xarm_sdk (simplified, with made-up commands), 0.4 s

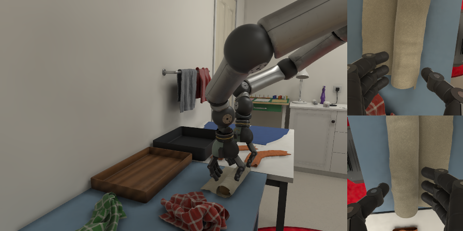R 456 -104 66, -2 20 -98, 100 -6 -4, 50, tips 0 -35 145, 23 33 146, 0 33 147, -23 33 147. L 473 45 67, -5 -19 -98, -100 7 3, 50, tips 0 35 145, 23 -33 146, 0 -33 147, -23 -33 147. Camera 283 869 448, 43 -88 -19, -90 -44 0
right.set_servo_cartesian([456.2, -103.7, 66.4, -177.9, -11.4, 85.9])
right.set_gripper_position(339)
right.move_thumb(0.0, -34.6, 145.3)
right.move_index(23.0, 33.1, 146.4)
right.move_middle(0.0, 33.3, 146.6)
right.move_ring(-23.0, 33.0, 146.7)
left.set_servo_cartesian([472.7, 44.7, 67.4, 178.0, -11.3, -93.5])
left.set_gripper_position(338)
left.move_thumb(0.0, 34.7, 144.7)
left.move_index(23.0, -33.3, 146.4)
left.move_middle(0.0, -33.2, 146.6)
left.move_ring(-23.0, -33.4, 146.9)

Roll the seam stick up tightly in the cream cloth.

right.set_servo_cartesian([455.8, -103.4, 66.4, -177.9, -11.4, 85.9])
right.set_gripper_position(341)
right.move_thumb(0.0, -34.4, 145.2)
right.move_index(23.0, 33.2, 146.4)
right.move_middle(0.0, 33.4, 146.7)
right.move_ring(-23.0, 33.4, 146.7)
left.set_servo_cartesian([471.1, 44.6, 67.2, 178.0, -11.3, -93.5])
left.set_gripper_position(345)
left.move_thumb(0.0, 34.8, 144.7)
left.move_index(23.0, -33.4, 146.4)
left.move_middle(0.0, -33.5, 146.7)
left.move_ring(-23.0, -34.1, 146.9)
